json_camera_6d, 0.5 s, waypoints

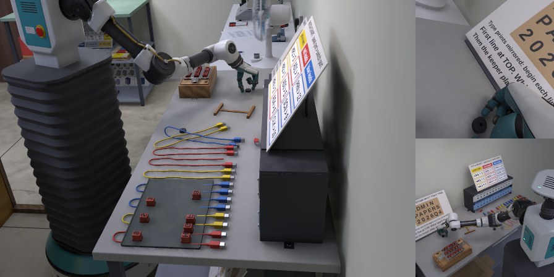R 176 -220 1865, 6 87 48, 92 -24 31, 21, tips 15 21 125, 16 72 126, 6 43 74, -10 40 66, -21 39 60. Base. Camera 1570, -7 -87 -48
{"arm": {"position": [0.176, -0.220, 1.865], "rotation": [-0.382, -0.425, 0.821, 0.922, -0.235, 0.307], "gripper": 0.021, "thumb": [0.015, 0.021, 0.125], "index": [0.016, 0.072, 0.126], "middle": [0.006, 0.043, 0.074], "ring": [-0.010, 0.040, 0.066], "little": [-0.021, 0.039, 0.060]}, "base": [0.000, 0.000, 0.000]}

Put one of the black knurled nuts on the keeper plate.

{"arm": {"position": [0.176, -0.221, 1.866], "rotation": [-0.375, -0.431, 0.821, 0.925, -0.235, 0.299], "gripper": 0.009, "thumb": [0.015, 0.031, 0.125], "index": [0.016, 0.064, 0.126], "middle": [0.006, 0.044, 0.074], "ring": [-0.010, 0.040, 0.067], "little": [-0.021, 0.039, 0.060]}, "base": [0.001, 0.000, 0.000]}
